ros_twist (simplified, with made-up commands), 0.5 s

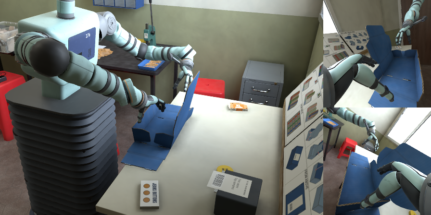R 425 -72 899, -6 29 -96, 53 82 21, 81, tips 13 -10 103, 18 89 104, 4 89 105. L 452 214 888, -22 -58 -78, -75 62 -25, 81, tips 13 11 103, 18 -89 104, 3 -89 106. Base. Camera 802 -1000 1462, -30 83 -47, 94 35 2

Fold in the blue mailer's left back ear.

right_twist: {linear: {x: 0.017, y: 0.073, z: -0.018}, angular: {x: -0.43, y: -0.36, z: 0.42}}
right_gripper: {position: 0.081}
right_thumb: {thumb_x: 0.000, thumb_y: 0.000, thumb_z: 0.000}
right_index: {index_x: 0.000, index_y: 0.000, index_z: 0.000}
right_middle: {middle_x: 0.000, middle_y: 0.000, middle_z: 0.000}
left_twist: {linear: {x: 0.082, y: 0.043, z: -0.038}, angular: {x: -0.37, y: 0.34, z: 0.50}}
left_gripper: {position: 0.081}
left_thumb: {thumb_x: 0.000, thumb_y: 0.000, thumb_z: 0.000}
left_index: {index_x: 0.000, index_y: 0.000, index_z: 0.000}
left_middle: {middle_x: 0.000, middle_y: 0.000, middle_z: 0.000}
cmd_vel: {linear: {x: 0.000, y: 0.000}, angular: {z: 0.000}}
